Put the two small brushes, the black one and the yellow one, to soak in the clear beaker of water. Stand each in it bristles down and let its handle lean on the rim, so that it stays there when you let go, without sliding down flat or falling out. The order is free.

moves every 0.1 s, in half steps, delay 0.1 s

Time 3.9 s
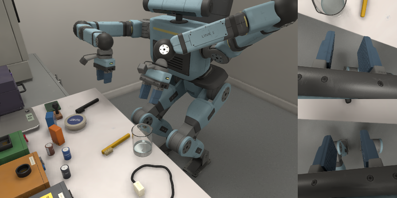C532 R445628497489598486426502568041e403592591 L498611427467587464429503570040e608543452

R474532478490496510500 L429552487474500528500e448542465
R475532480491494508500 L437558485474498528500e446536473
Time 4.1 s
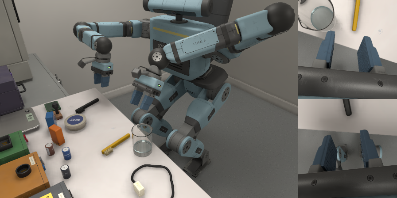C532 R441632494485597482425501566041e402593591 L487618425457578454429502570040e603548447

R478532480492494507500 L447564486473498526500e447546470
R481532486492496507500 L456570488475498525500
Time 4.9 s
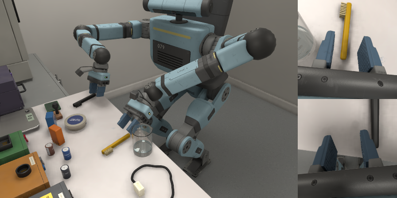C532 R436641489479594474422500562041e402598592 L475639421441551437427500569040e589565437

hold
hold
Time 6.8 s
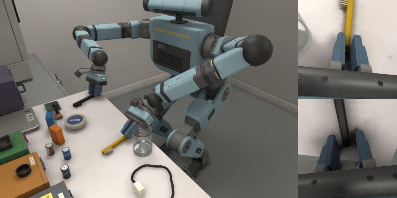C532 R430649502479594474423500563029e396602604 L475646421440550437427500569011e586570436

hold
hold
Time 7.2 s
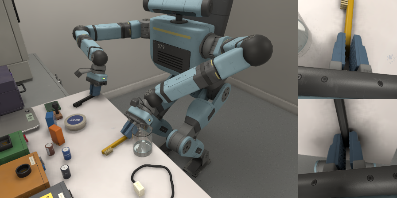C532 R430649502479594474423500563011e396602604 L475646421441550437427500569011e586570436

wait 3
R500494500 L500496500
R502486499 L500490500
R506466494498502497500 L500476500503500496500
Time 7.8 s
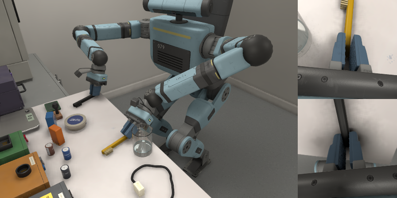C532 R430648502479594474423500563011e396602604 L475646421441550437427500569011e587570436

R509448488498506492500 L502464499507502492500
R516438480497514483500 L503458501512504484500
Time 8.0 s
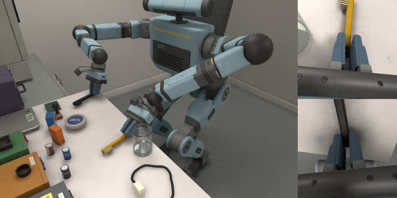C532 R430647501479594474423500564011e396601603 L475645421441550437427500569011e587568436

R525436470495520475500 L503456501516504480500
R527438462493522472500 L504456500520504478500e506446527
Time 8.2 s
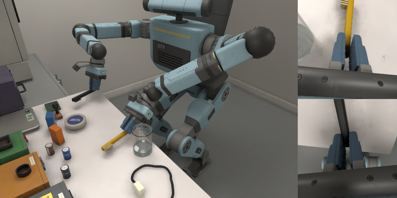C532 R432638499484595474427506568011e397599602 L476639421443557441428501570011e588562439

R528442457492522470500 L504456500520506478500e514466517
R534446454492522470500 L506456499520506478500e518482508
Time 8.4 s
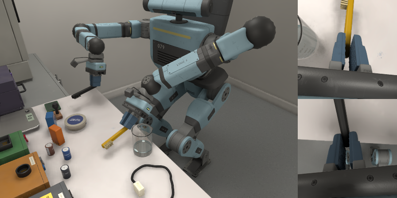C532 R435631495492596472434515573011e398598599 L476634421448566446429502571011e588556442

R534448451492522470500 L508456498520504478500e515494503
R535450448495522471500 L508456498520504478500e509494504
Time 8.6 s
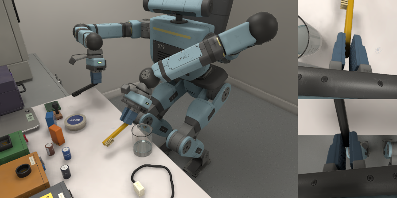C532 R439625490500595470443525578011e400597595 L477629421452574452431503573011e590554443

R537454447495522471500 L510458497520506478500
R536456445492522470500 L511456496520506478500
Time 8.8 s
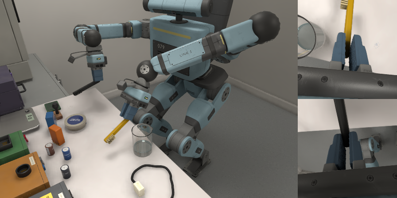C532 R442620484509594468453532582011e402597590 L478624420458581459433503574011e591553443

R538458444492522470500 L511456496520506478500
R538458444493522472500 L513456495519506476500
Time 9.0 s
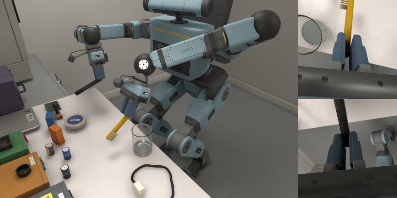C532 R446615478517592465464539585011e405597585 L479620420464587466435503576011e592552444

R538460442493522472500 L516458491519506476500
R538462442492522470500 L516458491520506478500
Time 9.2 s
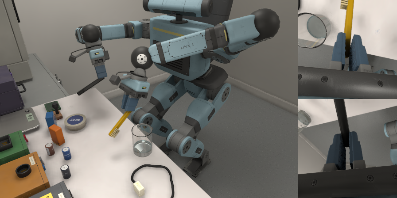C532 R450611474522590462473543586011e408597581 L480616420470591471436503577011e591552444

R538464442492522470500 L516460488520504478500
R539464439493522472500 L519460485520504478500
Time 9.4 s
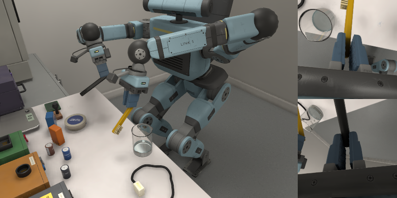C532 R455606465530585457489548587011e411597576 L482610418479596481439503579011e589551444

R539466439493522472500 L522462483518506479500
R541466438492522470500 L526464481518506479500
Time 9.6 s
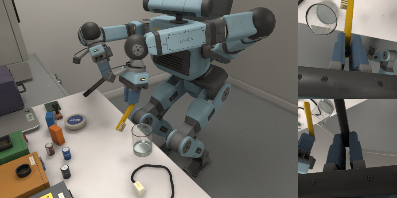C532 R459602459536580452502551586011e415598571 L484605417488599489440502580011e587551445

R539470439492522470500 L528466480519504476500
R538472437493524472500 L528470477519504476500
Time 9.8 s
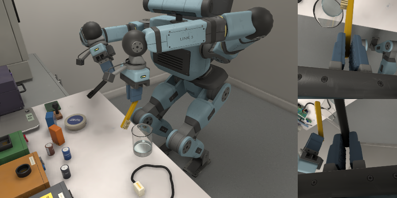C532 R463599454539576448511552585011e419598567 L486602415493600494442501582011e585551445

R538476437493522472500 L530476476518506479500
R535482444495518475500 L530482476517506481500
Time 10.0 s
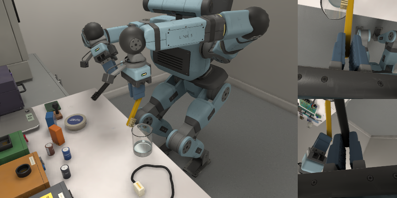C532 R468595445543569442528551581011e423598562 L490598412505600503444500583011e582551445

R527490455495516480500 L525488479514504483500
R518498471495512487500 L516496484508502489500
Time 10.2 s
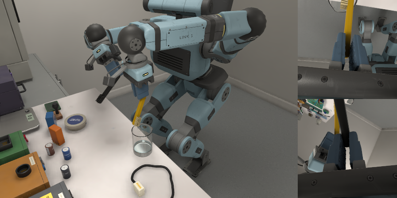C532 R472593439546563438539549578011e428598559 L494596410512599510446498584011e580551445

R510504485498508492500 L509500491503500494500
L505498497503500496500
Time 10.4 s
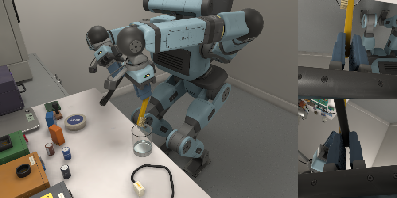C532 R474593435546560434545548575011e430599557 L496595408516598513447498585011e578552445

R500502500499500498500
L500500500
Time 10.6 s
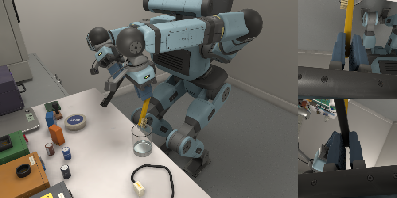C532 R475593434546559434547547574011e430599556 L496595407518597514447498584011e578552445

hold
L500502500
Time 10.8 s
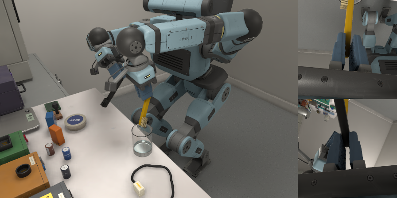C532 R475593434546558433547547574011e430600557 L496595408518597514447497585011e578552445

L500508500
R500500500 L500518500
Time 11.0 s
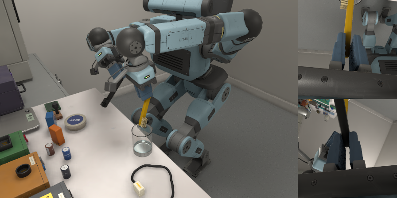C532 R475593434547558433547547574011e430600557 L496595407518597514447497585011e578552445

L502534499
L502548499
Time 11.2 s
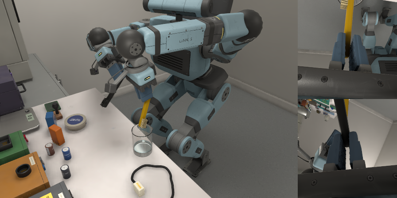C532 R475593434547558433547548574011e430600557 L496597408518597514447498585011e578553445

L500556496
L499558494
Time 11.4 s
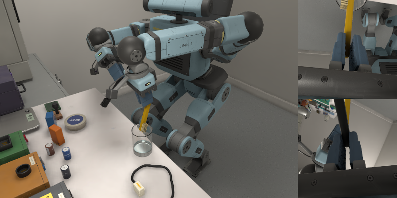C532 R475593434547558433547548574011e430600557 L497602407518597514447498584011e579554444

L500556491
L501554493
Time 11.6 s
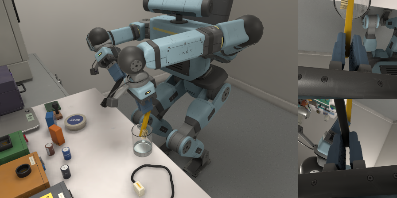C532 R475593434547558433547548574011e430600557 L496607407518597514447498585011e579557442

L502546495
L501538497
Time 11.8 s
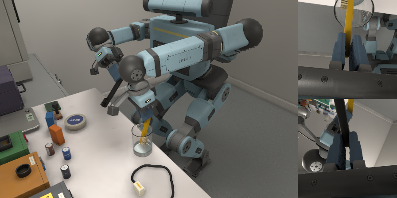C532 R475593434547558433547548574011e430600557 L496615406518597514447497585011e578559441

L500530500
L500522500
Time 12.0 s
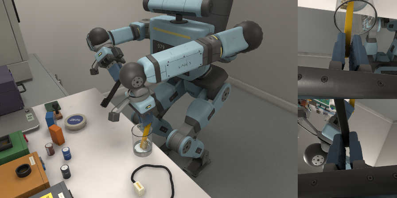C532 R475593434547558433547547574011e430600557 L497619405518597514447497585011e578560440

L500514500
L500508500
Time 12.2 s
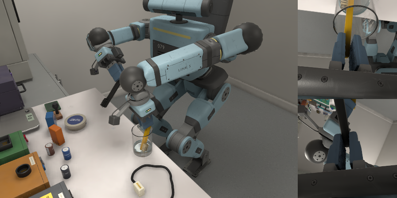C532 R475593434547558433547547574011e430600557 L497622405518597514447497585011e578561440

hold
hold
